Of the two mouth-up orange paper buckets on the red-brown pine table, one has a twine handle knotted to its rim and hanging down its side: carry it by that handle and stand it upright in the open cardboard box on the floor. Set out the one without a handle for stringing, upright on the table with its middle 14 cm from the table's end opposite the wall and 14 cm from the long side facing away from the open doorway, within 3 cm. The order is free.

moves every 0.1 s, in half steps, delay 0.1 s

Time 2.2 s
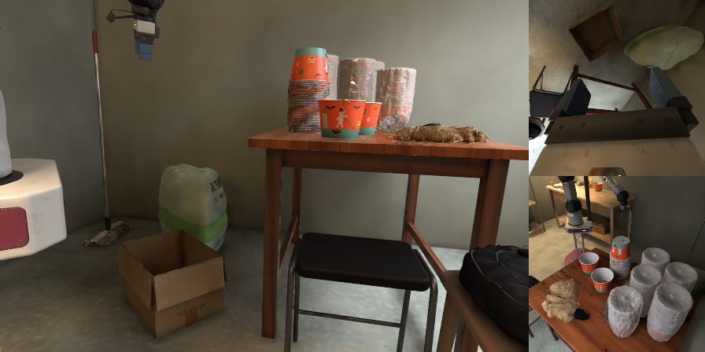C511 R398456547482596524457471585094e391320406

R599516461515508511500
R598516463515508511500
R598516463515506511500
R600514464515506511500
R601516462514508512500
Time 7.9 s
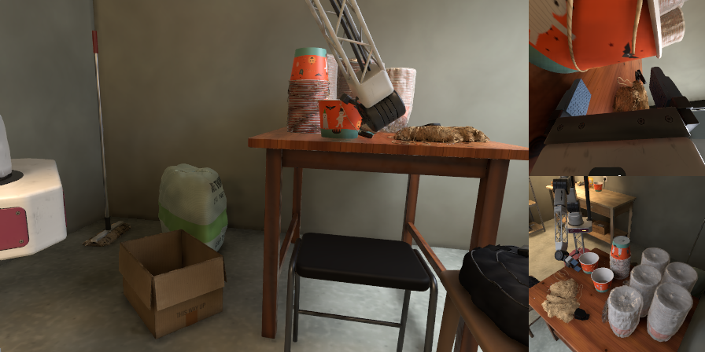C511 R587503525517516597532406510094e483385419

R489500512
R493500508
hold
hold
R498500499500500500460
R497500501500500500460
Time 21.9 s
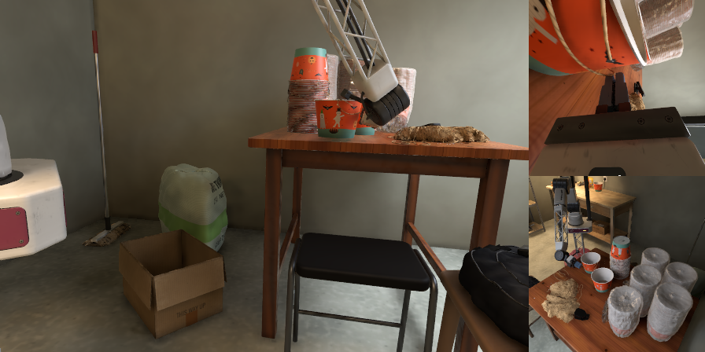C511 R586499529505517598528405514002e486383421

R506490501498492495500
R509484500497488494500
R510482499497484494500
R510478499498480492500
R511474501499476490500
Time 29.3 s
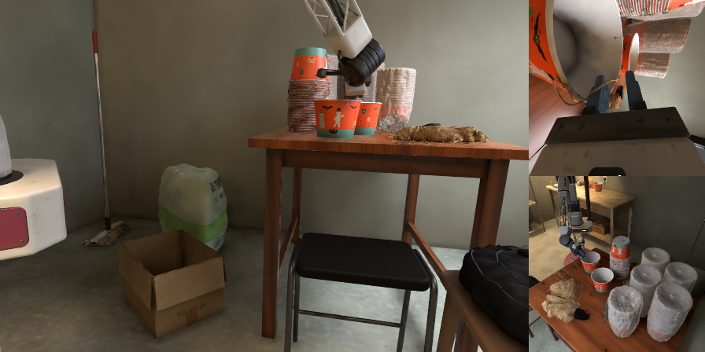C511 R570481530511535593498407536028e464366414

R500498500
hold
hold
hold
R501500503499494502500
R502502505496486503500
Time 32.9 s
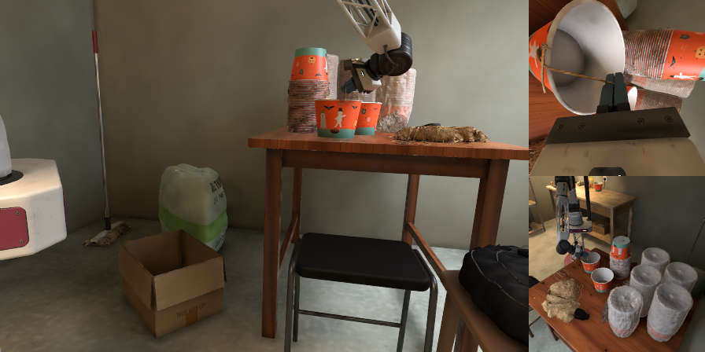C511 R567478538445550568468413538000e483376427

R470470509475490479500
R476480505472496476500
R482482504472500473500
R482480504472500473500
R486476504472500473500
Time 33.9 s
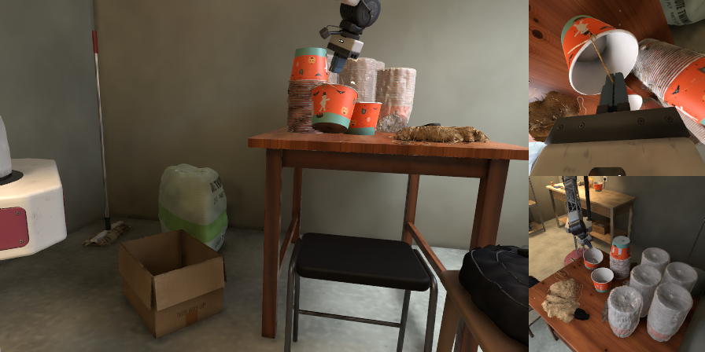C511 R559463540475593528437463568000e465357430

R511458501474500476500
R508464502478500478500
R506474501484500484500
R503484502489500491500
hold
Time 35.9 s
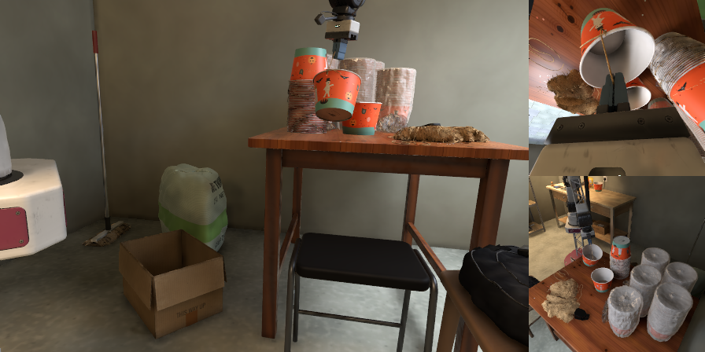C511 R561454540493599507432490573000e459353433

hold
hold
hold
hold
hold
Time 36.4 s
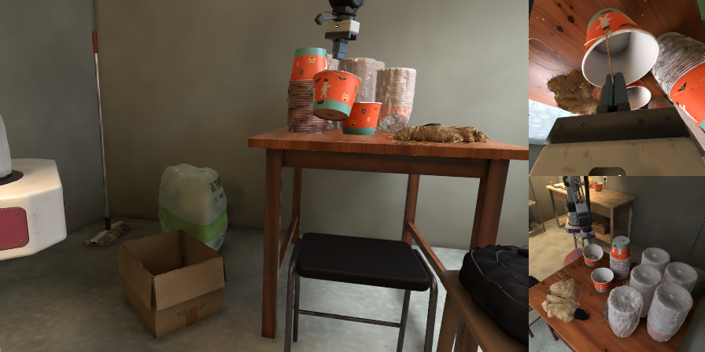C511 R561454540493599507432490573000e459353433

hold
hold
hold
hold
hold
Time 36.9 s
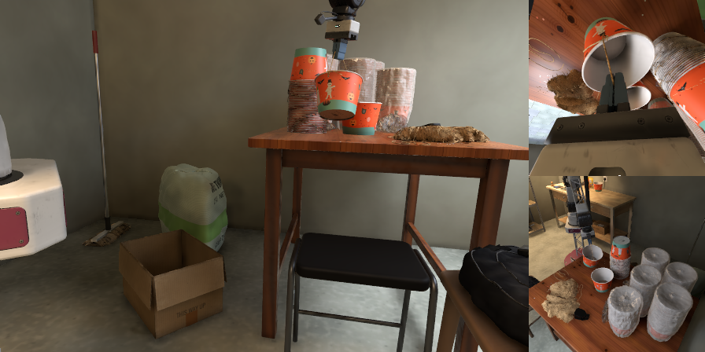C511 R561454540493599507432490573000e459353433

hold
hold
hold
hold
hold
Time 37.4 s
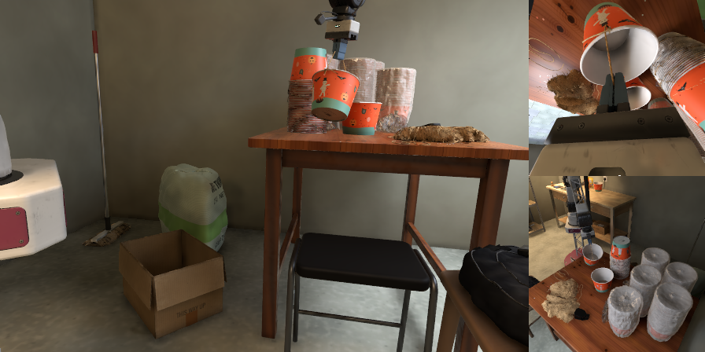C511 R561454540493599507432490573000e459353433

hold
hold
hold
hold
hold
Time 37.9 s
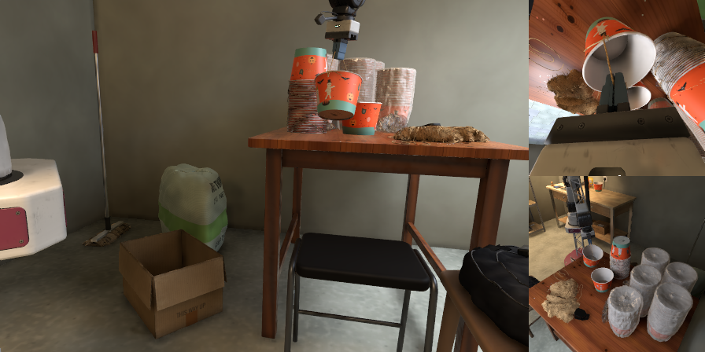C511 R561454540493599507432490573000e459353433

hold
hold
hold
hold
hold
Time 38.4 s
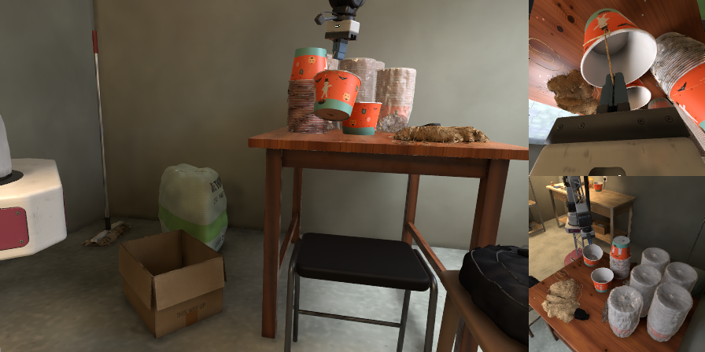C511 R561454540493599507432490573000e459353433

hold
R477500496
R449500492
R424498492
R405498493
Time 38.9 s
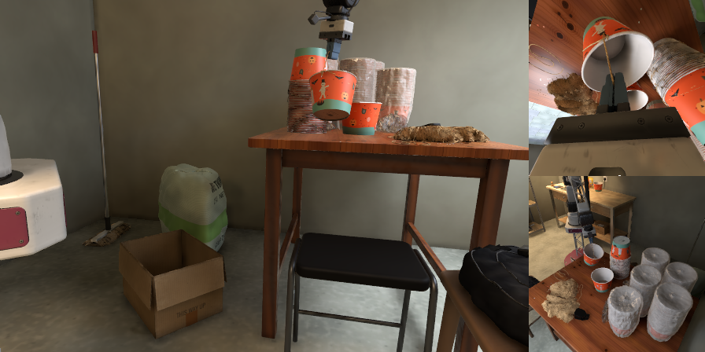C511 R554454539493599507432490573000e456351431

R393498500
R388500504498500499500
R387500510
R388500513498500499500
R388500520
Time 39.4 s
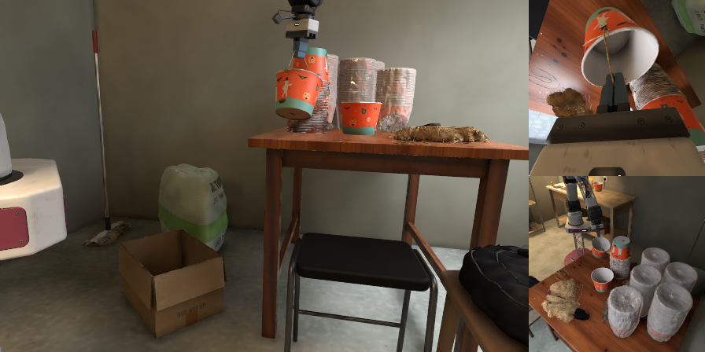C511 R526454540494600507432491573000e440342426

R389498523498500499500
R390498526498500499500
R389500527498500499500e449492492
R390502528498500499500
R390500528498500499500
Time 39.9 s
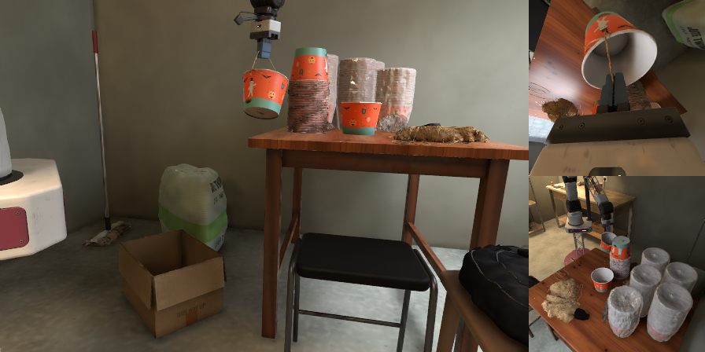C511 R496454547495600505432493573000e425338423

R390500528498500499500
R390500528498500499500
R390500528498500499500
R390500526498500499500
R391502527498500499500
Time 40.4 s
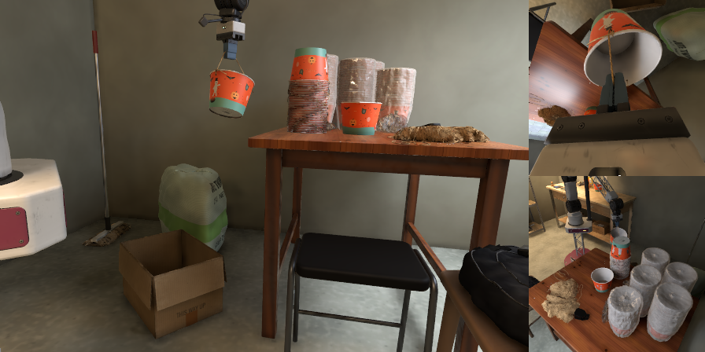C511 R467454554497600503432496573000e414335423

R392508529
R392518529498500499500
R394526526
R397540525498500499500
R402550523
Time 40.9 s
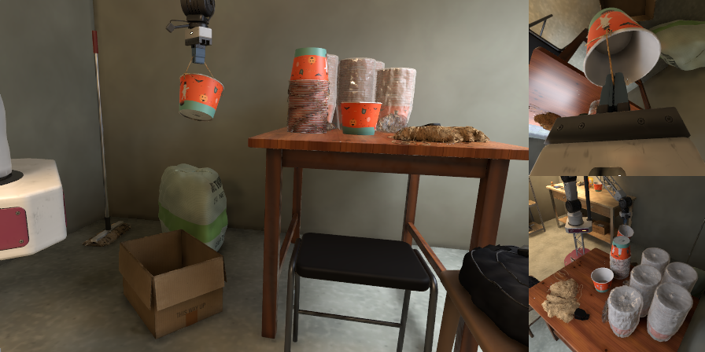C511 R438458561499600502432498573000e404335426

R412564522498498499500e474528531
R422574521
R433590518498500499500
R444596515
R458604509
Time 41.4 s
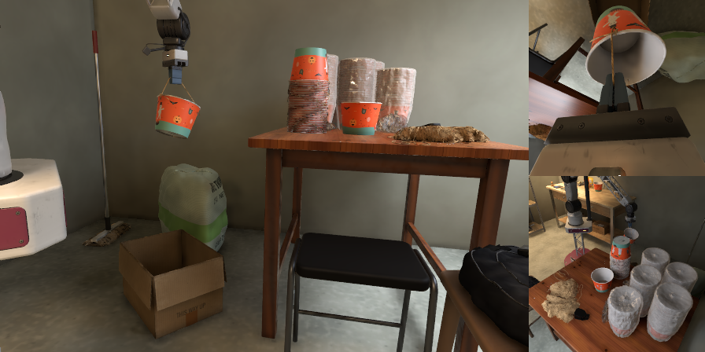C511 R417478567500600500432500573000e398342435

R468608508
R481610505
R489612503
R495614502
R497612501e504560546
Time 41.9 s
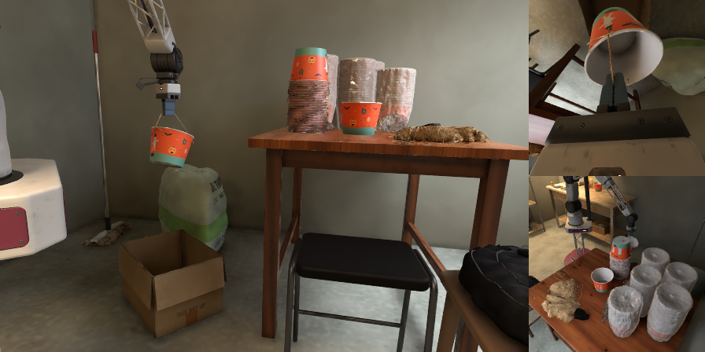C511 R410507568500600500432500573000e396354449

R500614500
R500614500
R501614498
R500614500
R500612500
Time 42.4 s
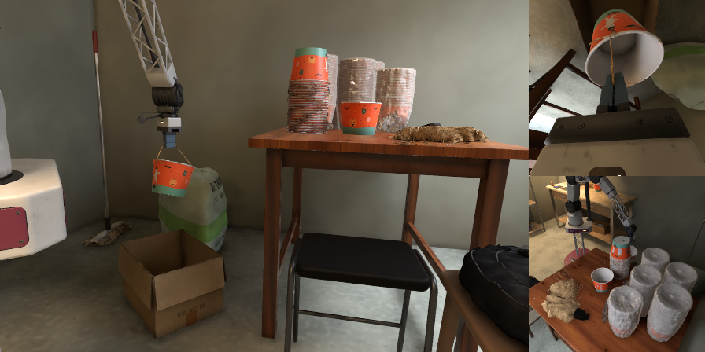C511 R410538568500600500432500573000e398370462

R498614499
R500614500
R500612500e504580541
R501612498
R500612500
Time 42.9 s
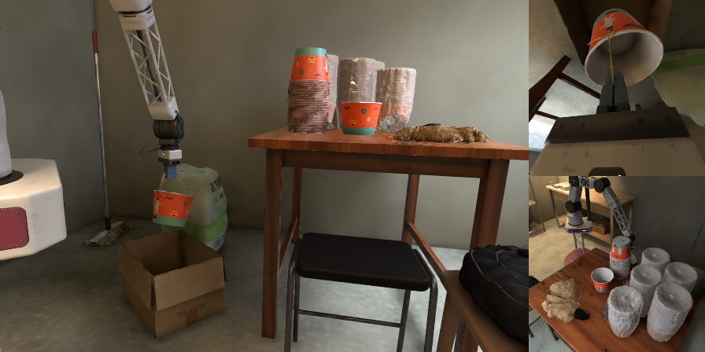C511 R410568568500600500432500573000e399390475

R500614500
R500614500
R500612500
R500612500
R500612500
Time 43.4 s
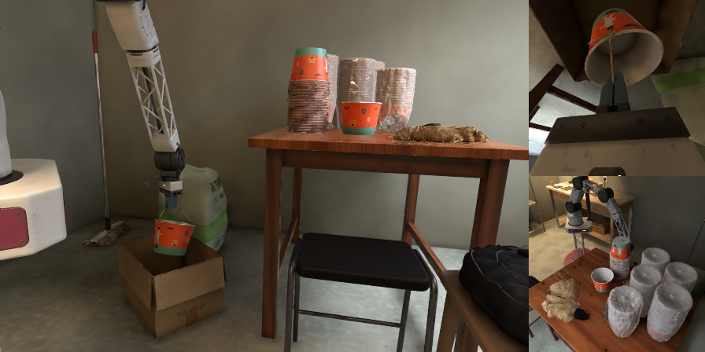C511 R410598568500600500432500573000e401412487

R500612500
R500604500e502590522
R500594500
R500582500
R500574500
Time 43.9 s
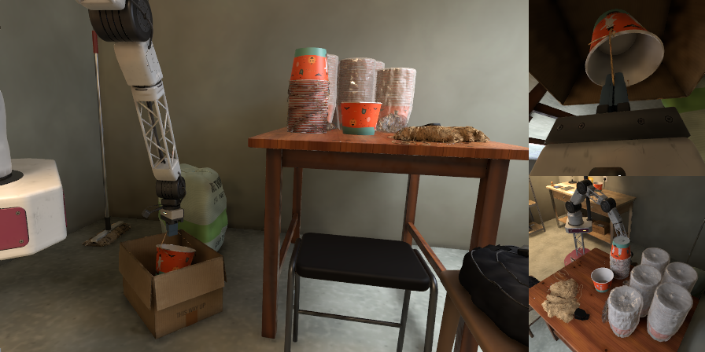C511 R410626568500600500432500573000e402436494

R500570500
R500568500
R497564496
R493560492
R489554487
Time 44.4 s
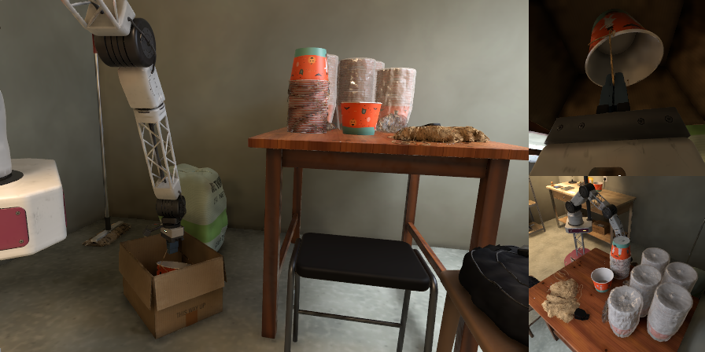C511 R410644568500600500432500573000e402453498

R487550482
R486544481
R486544481
R486538483
R488534484
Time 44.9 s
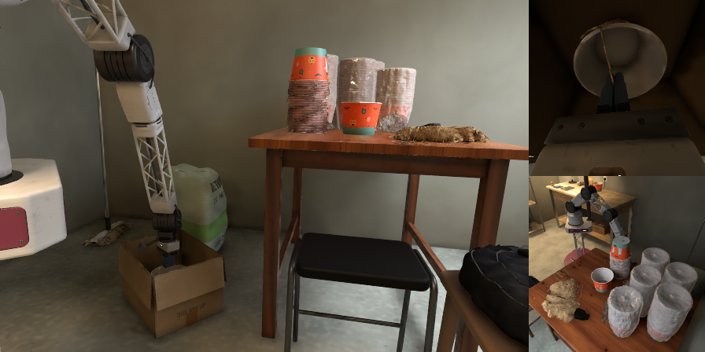C511 R406657563500600500432500573000e400463499

R493520492
R497506496
hold
hold
R500500500500500500535
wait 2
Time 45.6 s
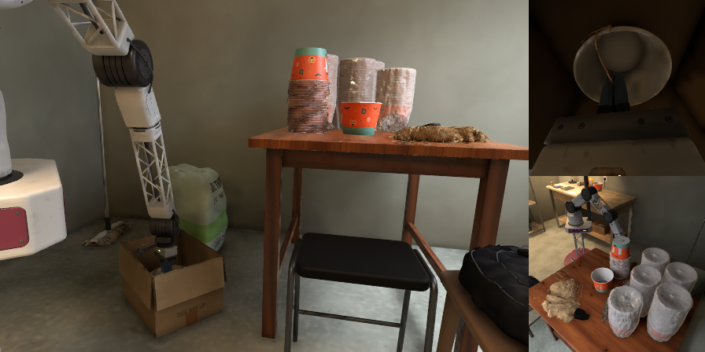C511 R405660562500600500432500573000e399467500

hold
hold
hold
R500498500
R500480500
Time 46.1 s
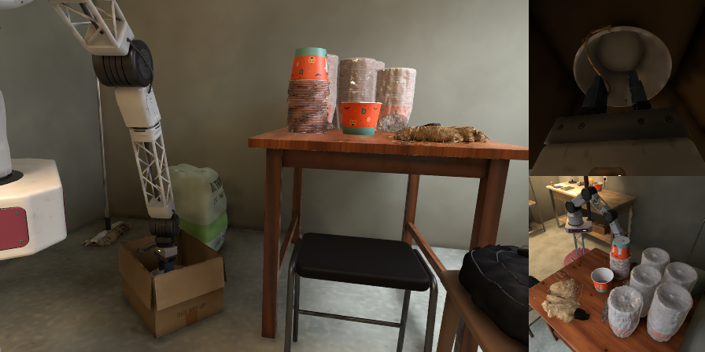C511 R405660562500600500432500573036e399467500

R500458500e500462488
R502430501e498438483
R500412500
R501400503
R501398498
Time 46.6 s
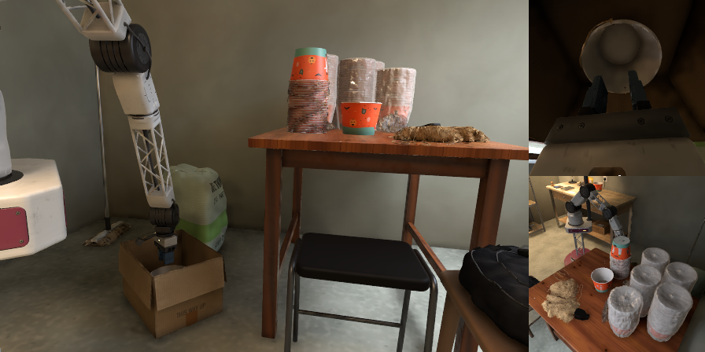C511 R405647562500600501432499573036e399454497

R500402500
R499412502
R500434500
R500456500
R500480500
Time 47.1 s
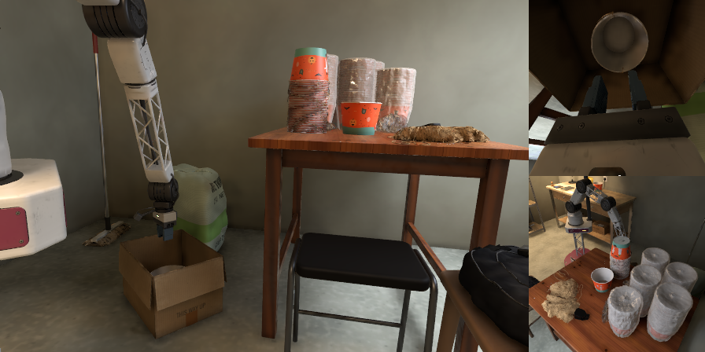C511 R405623562500600501432499573036e399433492

hold
hold
R500500500
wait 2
R500476500
R500450500500498500500
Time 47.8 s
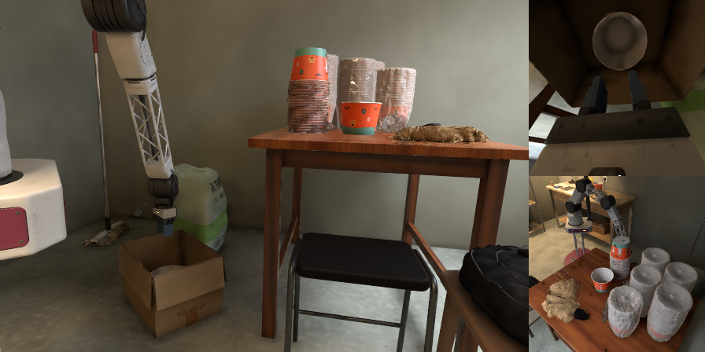C511 R405621562500600500432500573036e398431492

R501422503
R500408500500496500500
R500394500e496416461
R500390500499496502500e497414457
R499388502499496502500
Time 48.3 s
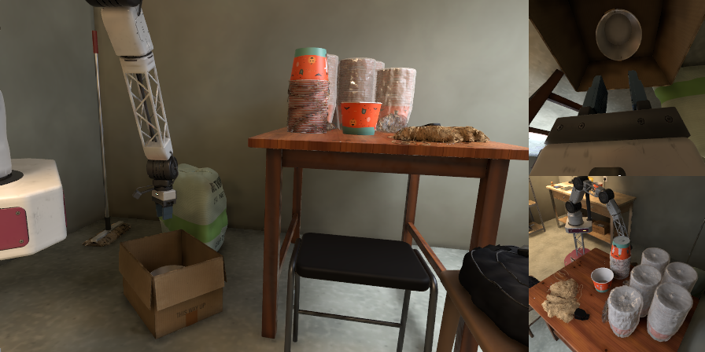C511 R405600561500600501430499572036e398413485

R500388500499496502500
R500388500500496500500
R500386500500496500500
R500386500499496502500
R500388500499496502500
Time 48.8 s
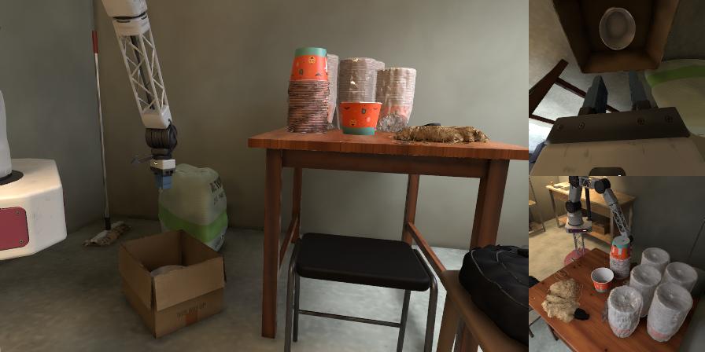C511 R405570562499600502427498569036e397390474

R500390500499496502500
R499388502500496500500e496432445
R500386500500496500500
R500388500499496502500
R502388501499496502500
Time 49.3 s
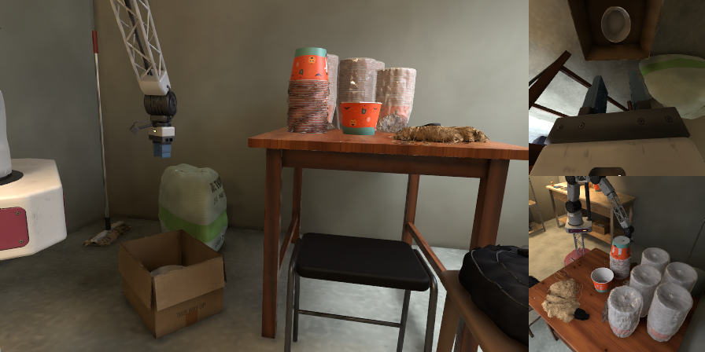C511 R405540561498600502425498566036e396371460

R504390500499496502500
R509388500500496500500
R515390497500496500500
R523390497501494503500
R531394494501494503500
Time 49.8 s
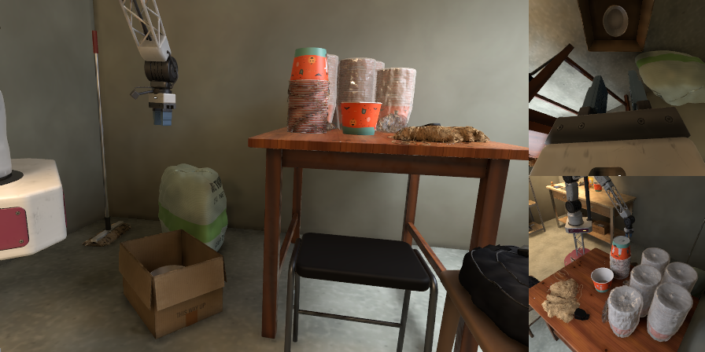C511 R407510561497600502423497563036e396354446

R543398492499494502500e511460447
R553402491499494502500
R565410490500494500500
R576420487502494501500
R585432483501492503500
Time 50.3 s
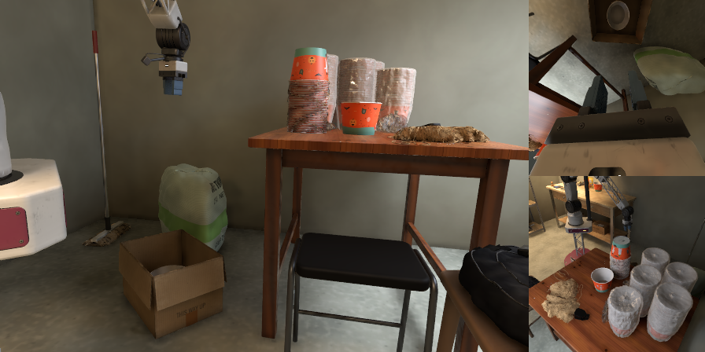C511 R419483559495600502419495559036e399343432

R593442481499492502500
R599454482500492500500
R604464482502494501500
R606476481502494501500
R609484481500494500500
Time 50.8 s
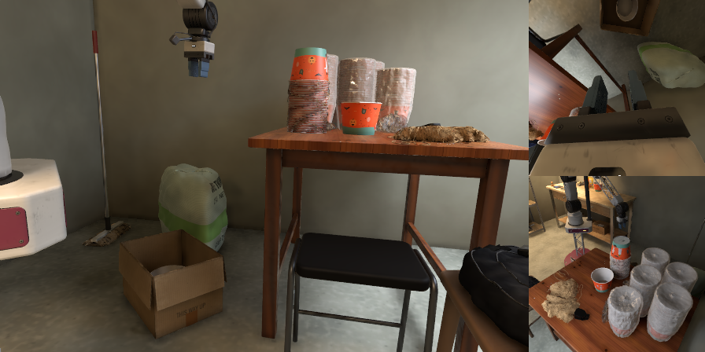C511 R444469554493600503415493553036e407338425

R609490481499494502500
R610494479499494502500
R610498479500494500500
R609502481502494501500e542516503
R609502481502494501500
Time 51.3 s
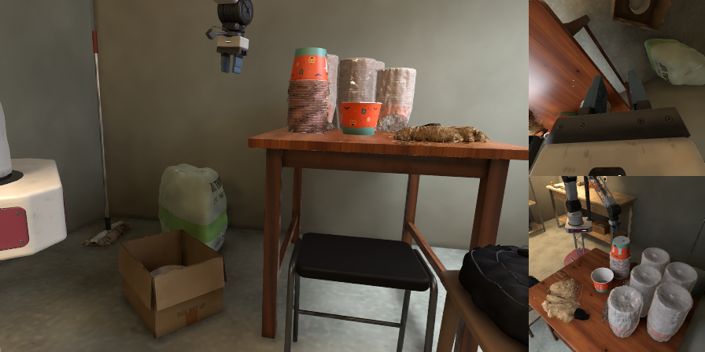C511 R474466549492600503413491548036e418339426

R610500479500494500500
R610500479500494500500
R612500480500494500500
R612500480502494501500
R609500481502494501500
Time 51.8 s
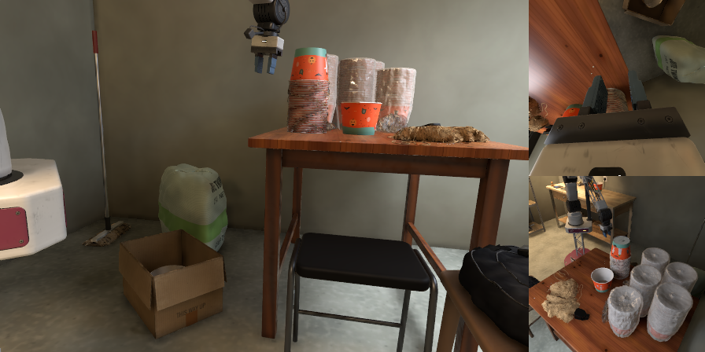C511 R503466544490599503410490543036e431343427

R609502485500494500500
R611500491500494500500
R611502498502494501500
R612504505502492501500
R611506514500492500500
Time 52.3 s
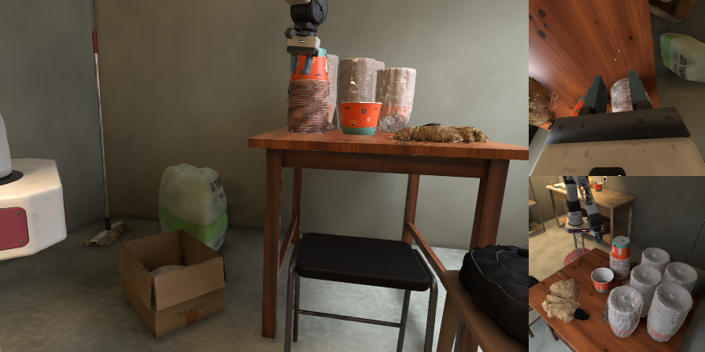C511 R533466540489599504408488537036e446349431

R609506522500494500500
R607506530502494501500e569560536
R604508535502494501500e570570539
R597508543502494501500e566576541
R590508548502494501500e563582544
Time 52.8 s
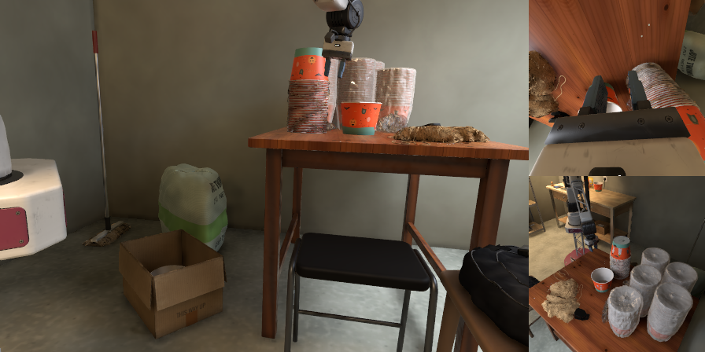C511 R562468547487599503406487531036e465363441

R582510550500494500500e556590540
R573510550500496500500e553584541
R567510549502496501500e550574542
R562508546502496501500e549566539
R557508546500496500500e545566539
